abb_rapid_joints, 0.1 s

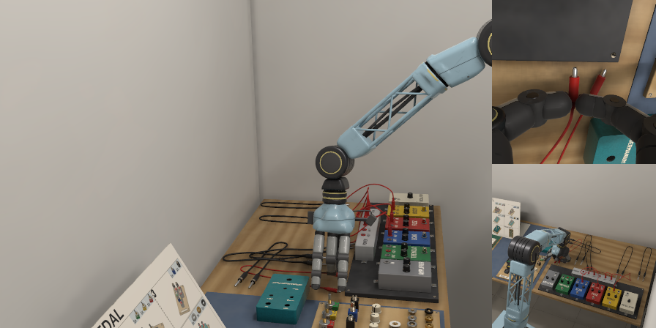R joints 1 24 10 109 10 48 -100, 658 131 33, -3 20 -98, -19 96 21, 3, tips 0 -15 158, 30 101 173, 0 12 160, -30 102 173. Torso joints 320. Base. Camera 241 1500 722, 41 -87 -27, -91 -41 -5
MoveAbsJ [1.3,23.8,10.4,108.6,10.3,48.3,-99.8], vmax, fine, tool0;
g_MoveTo 2.8;
Set_thumb [0.0,-14.6,158.0];
Set_index [30.3,100.6,173.5];
Set_middle [0.0,11.5,159.7];
Set_ring [-30.3,101.7,173.4];
Set_torso [320.0];
Set_base [0.0,0.0,0.0];

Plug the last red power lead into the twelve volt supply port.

g_MoveTo 0.0;
Set_thumb [0.0,-12.1,156.5];
Set_index [30.3,108.3,169.4];
Set_middle [0.0,9.4,158.7];
Set_ring [-30.3,108.3,169.4];
Set_base [0.1,0.0,0.0];
